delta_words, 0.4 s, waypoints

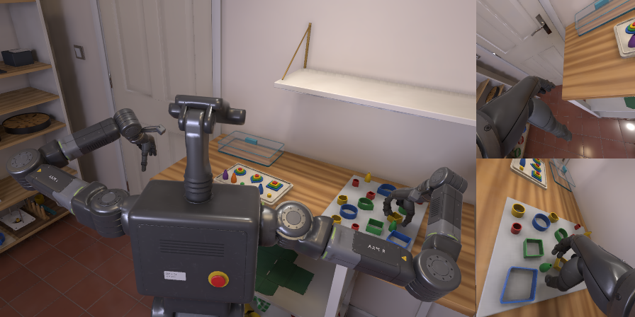R 540 694 873, 0 100 0, -43 0 90, 47, tips 15 16 124, 24 78 126, 6 78 125, -10 40 66, -22 39 59. L -318 621 1090, 0 100 0, -8 0 -100, 96, tips 15 12 123, 21 -106 124, 4 -106 125, -13 -107 122, -28 -104 102. Base. Camera 758, 1 49 87, 100 -2 0

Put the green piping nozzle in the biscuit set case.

R down 35 near 1 tipaway 0 close 30t500515500i500484500m500485500r500500500l500500500 L right 0 B500500500
